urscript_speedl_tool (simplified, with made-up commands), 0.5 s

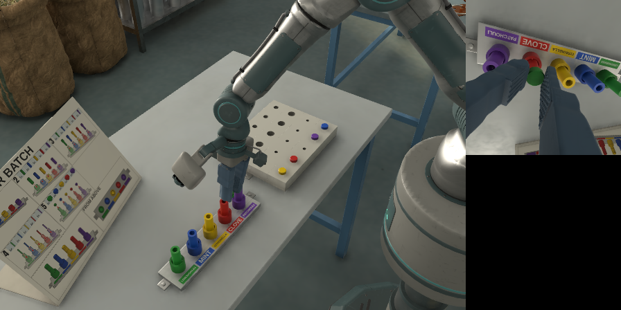R -42 807 719, -11 99 -13, -61 -17 -78, 19. Base. Camera 929, -2 68 73, 100 4 0

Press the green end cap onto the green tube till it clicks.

speedl(in_tool([-0.016, 0.232, 0.043, -0.01, 0.00, 0.00]), a=5)
rq_move(226)
set_base([0.000, 0.000, 0.000])
